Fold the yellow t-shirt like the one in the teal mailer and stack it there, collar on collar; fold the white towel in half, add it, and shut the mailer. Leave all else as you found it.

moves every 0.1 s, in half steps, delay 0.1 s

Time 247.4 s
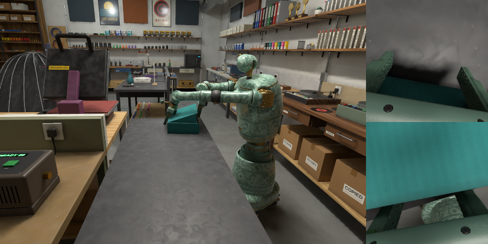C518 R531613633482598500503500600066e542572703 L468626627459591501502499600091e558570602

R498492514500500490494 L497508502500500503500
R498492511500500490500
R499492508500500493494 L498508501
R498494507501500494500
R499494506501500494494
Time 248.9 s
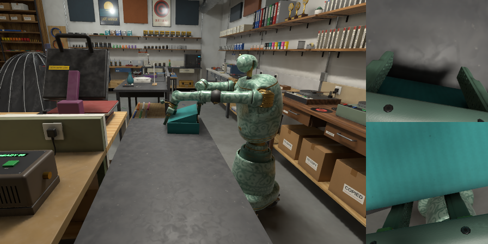C518 R531611637490600501503500600040e542570707 L468627627459591501502499600091e558570602

R499510498499500506500
R499510498501500504500 L496514501e505514516
R500510500501500504500 Le507516520
R498508501501500504500
R498506501 L496514501
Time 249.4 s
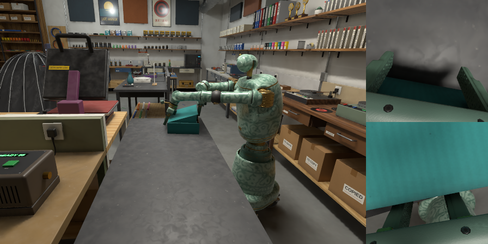C518 R532613637486599501503500600040e543572707 L468627627459591501502499600091e559572604

R499504498500500503500
hold
hold
hold
R512494503501500502504
R522488506500500503508e499490506
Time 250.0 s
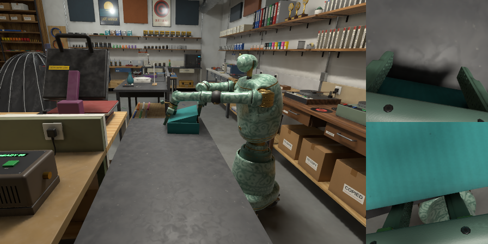C518 R532614637485599500503500600040e543572707 L468627627459591501502500600091e559572605

R522478506499500506500e499484506
R514472505499502506507
R506460505500502507500
R502452506500500507507
R498450507502500509500
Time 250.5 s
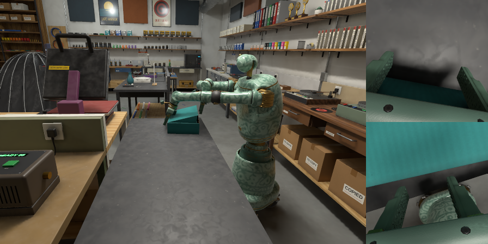C518 R535608638480598500504500600055e543567709 L468627627459591501502500600091e559572604

R493452508502500509507
R479460506501500512500e502478503
R465470504500500513500
R460486503500500510500
R464498502500500507500
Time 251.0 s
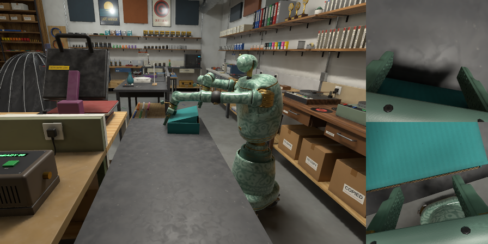C518 R532597640471596501504500600069e543559710 L468627627459591501502500600091e559572605

R466510501500500507500
R470516500
R483512500501500504500
hold
R500500500
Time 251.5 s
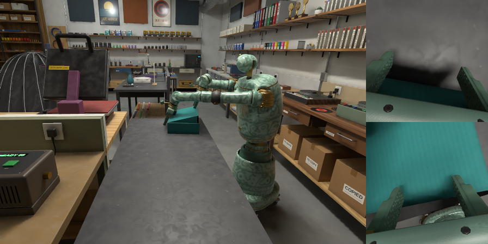C518 R524598640466594501504500600069e543562710 L468627627459591501502499600091e559572604

hold
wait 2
R500502500
R500506500499500498500
R502512499
R502512499
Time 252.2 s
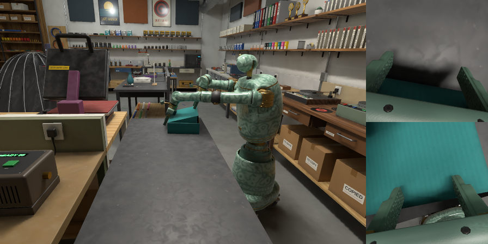C518 R523599640466594501504500600069e543563710 L468628627459591501502499600091e559572604

R502512499
R502512499500498500500
R503512500e500518500
R503512500
R503512500
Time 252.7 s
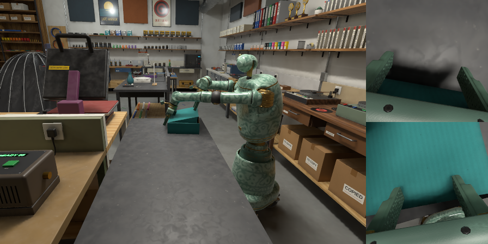C518 R524602640466594500503500600069e543566710 L468628627459591501502499600091e559572605

R503512500
R503512500
R503512500
R503512500 L498504501
R503512500
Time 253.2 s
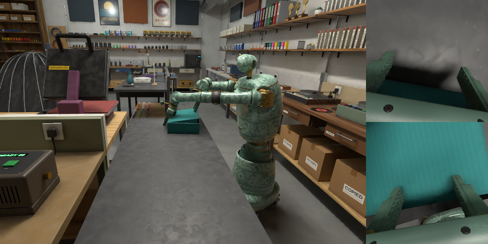C518 R524605640466594501503500600069e543568710 L467628627458591501502499600091e560573606

R503512500
R502512499
R502512499
R503512500
R503512500
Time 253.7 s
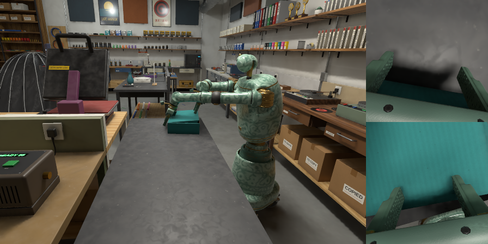C518 R525609640466594501503500600069e543570710 L467628627458591501502499600091e560573606

R503512500
R501512502
R501512502
R500512500
R502510499
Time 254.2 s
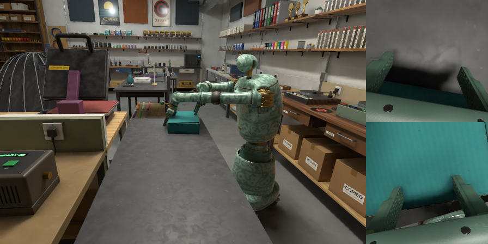C518 R525612640466594501503500600069e543572711 L467629627458591501502499600091e560573606

R502510499
R503508500
R503508500
R500506500
R500506500
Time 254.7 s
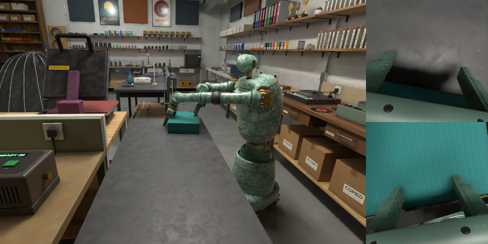C518 R525614640466594501503500600069e543574711 L467629627458591501502500600091e560573606

R500506500e500514497
R500508500
R500510500
hold
R500500500500500500500
hold
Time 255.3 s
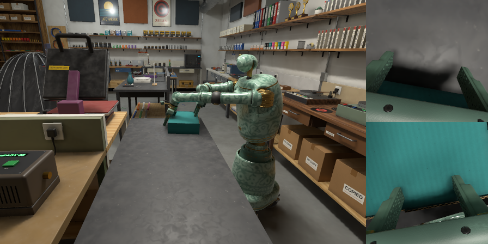C518 R525614640466594500503501600068e543576711 L467629627458591501502500600091e560573606

hold
hold
hold
hold
R504492502502500499505 L506484501e486466455
R505482504502500499510 L513470500500500500503e482444433
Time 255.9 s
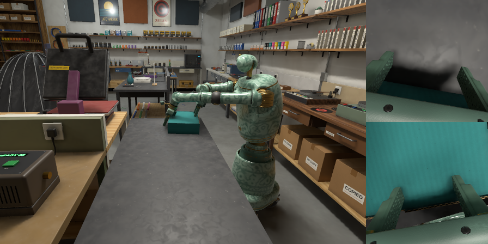C518 R525614640466594500503501600069e543576711 L467629627458591501502500600091e560574606

R505474506 L519460496
R504470512500500500507 L520460497500500500504
R503468518 L520456497
R502462519500500500508 L522450496500500500504
R503454528 L524442492
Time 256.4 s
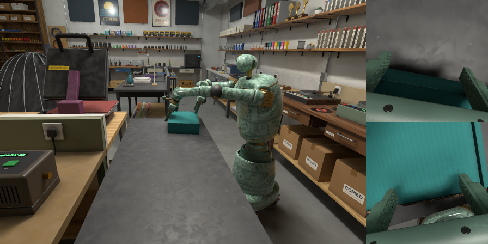C518 R526607643467594501503500600093e543570713 L471618627458591501502500600102e557560592

R503448538500500500507 L526438488502500499503
R499450546e509470538 L527440482
R496456548 L527442477500502500500
R496460548 L527444467498504501500
R495460549501502502504 L529444455498504501500
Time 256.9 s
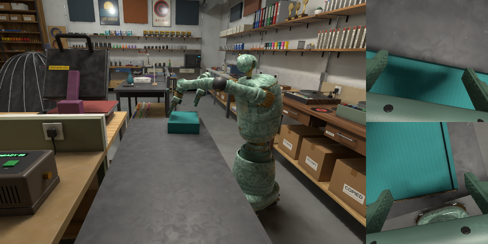C518 R525595654466594500502501600101e545562722 L478603622457590502503500600105e559546581

R496464548 L531448444500504500500
R496466548 L530452434500506500500
R495468549502500499500e517488540 L530456427500506500500
R495472546e517492535 L529458423500504500504
R495476546e517496535 L528462418500504500500
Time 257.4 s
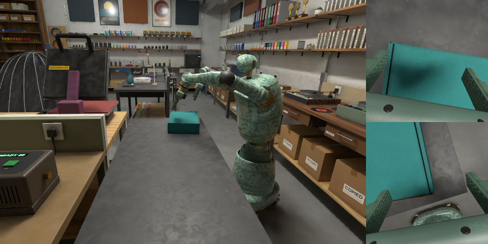C518 R524586666466594501503500600105e549556733 L485591606456590503507500600105e566535564

R495480544502502499504 L527468417501504502500
R496482541 L524472416501504502500
R498484537 L523474417498504501500
R498488537 L523478417
R497492535 L522482426500502500500
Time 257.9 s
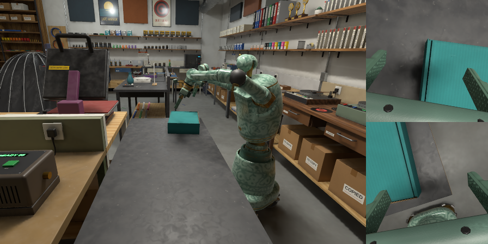C518 R523582677467594501504500600109e554555742 L492583585455589505511500599109e577531545

R498496524 L514488452500502500500
hold
hold
R500498500
hold
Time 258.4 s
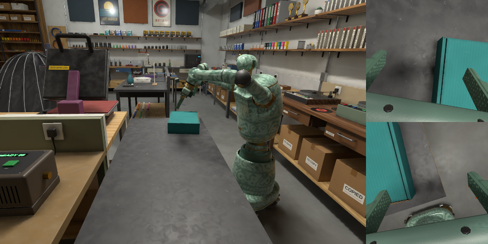C518 R522581681467594502504500600109e556555746 L494581577455589505512500599109e582531538

hold
hold
hold
hold
hold
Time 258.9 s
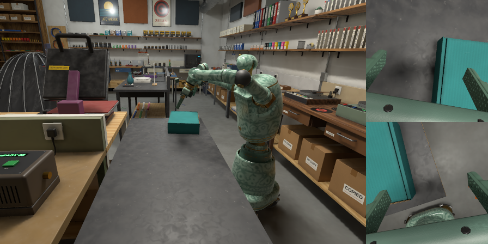C518 R522581681467594502504499600109e556555745 L494581577455589505512500599109e582531538

hold
hold
hold
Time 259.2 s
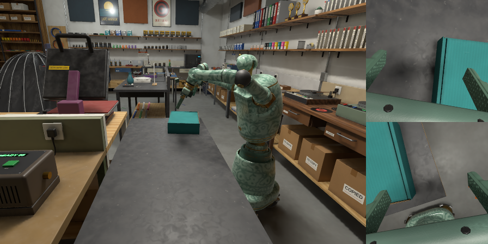C518 R522581681467594502504499600109e556555745 L494581577455589505512500599109e582531538

hold
hold
hold
hold
hold
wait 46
done
